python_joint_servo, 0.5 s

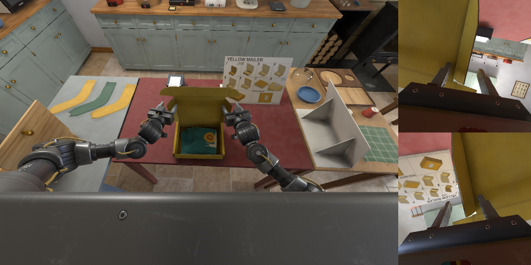R joints 11 21 -42 105 24 -35 18, 599 -157 246, 94 18 -29, -19 98 0, 61. L joints 41 35 -91 102 46 -43 45, 607 153 246, 93 -22 -29, 23 97 0, 61. Torso joints 946. Base. Head 0 60. Camera 117 0 824, 50 0 -87, 0 -100 0
right.servo_j([0.185, 0.367, -0.731, 1.831, 0.422, -0.617, 0.308])
right.gripper.move(0.061)
left.servo_j([0.709, 0.606, -1.587, 1.778, 0.798, -0.744, 0.778])
left.gripper.move(0.061)
torso.move(0.946)
base.move(0.000, 0.000, 0.000)
head.move(0.000, 1.048)

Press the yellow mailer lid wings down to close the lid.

right.servo_j([0.208, 0.487, -0.729, 1.833, 0.185, -0.492, 0.497])
right.gripper.move(0.059)
left.servo_j([0.744, 0.688, -1.612, 1.782, 0.632, -0.551, 0.891])
left.gripper.move(0.057)
head.move(0.002, 1.048)
